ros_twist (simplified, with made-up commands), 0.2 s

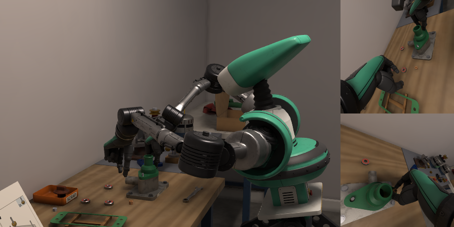R 487 -53 88, -1 1 -100, 80 -59 -2, 5, tips 17 31 124, 16 59 125, 7 44 68, -10 40 60, -22 40 54. L 492 216 137, 1 0 -100, -71 70 -1, 15, tips 15 -26 124, 15 -68 126, 6 -44 74, -10 -40 66, -21 -39 59. Base. Camera -103 1554 575, 31 -94 -17, -95 -31 1

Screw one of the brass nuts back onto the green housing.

right_twist: {linear: {x: -0.004, y: 0.004, z: -0.001}, angular: {x: 0.05, y: -0.01, z: 1.99}}
right_gripper: {position: 0.006}
right_thumb: {thumb_x: 0.000, thumb_y: 0.000, thumb_z: 0.000}
right_index: {index_x: 0.000, index_y: 0.000, index_z: 0.000}
right_middle: {middle_x: 0.000, middle_y: 0.000, middle_z: 0.000}
right_ring: {ring_x: 0.000, ring_y: 0.000, ring_z: 0.000}
right_little: {little_x: 0.000, little_y: 0.000, little_z: 0.000}
left_twist: {linear: {x: 0.000, y: 0.000, z: 0.000}, angular: {x: 0.00, y: 0.00, z: 0.00}}
left_gripper: {position: 0.015}
left_thumb: {thumb_x: 0.000, thumb_y: 0.000, thumb_z: 0.000}
left_index: {index_x: 0.000, index_y: 0.000, index_z: 0.000}
left_middle: {middle_x: 0.000, middle_y: 0.000, middle_z: 0.000}
left_ring: {ring_x: 0.000, ring_y: 0.000, ring_z: 0.000}
left_little: {little_x: 0.000, little_y: 0.000, little_z: 0.000}
cmd_vel: {linear: {x: 0.000, y: 0.000}, angular: {z: 0.00}}
